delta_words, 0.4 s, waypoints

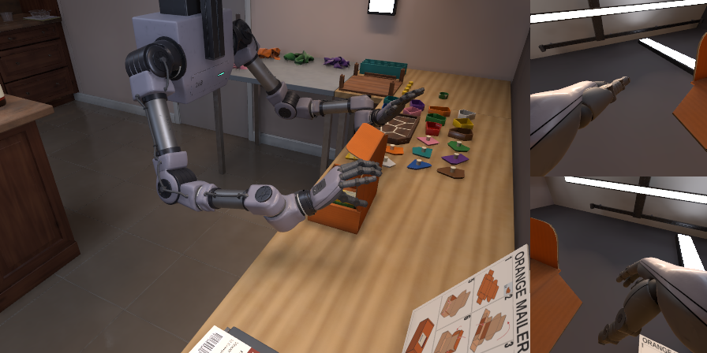R 246 499 790, 99 14 -2, 14 -99 0, 89, tips 15 -5 124, 25 98 125, 5 99 126, -15 98 122, -39 97 106. L 474 499 1183, 54 14 -83, -8 99 12, 35, tips 69 -92 82, 29 -136 105, 5 -148 108, -20 -143 99, -44 -122 85. Base. Camera 1551, 0 51 86, 100 0 0

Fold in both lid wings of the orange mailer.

R right 0 open 1t500499500i500501500m500500500r500499500l500500500 L right 0 open 61t450602542i497530519m500540518r503533522l504519518 B500500500
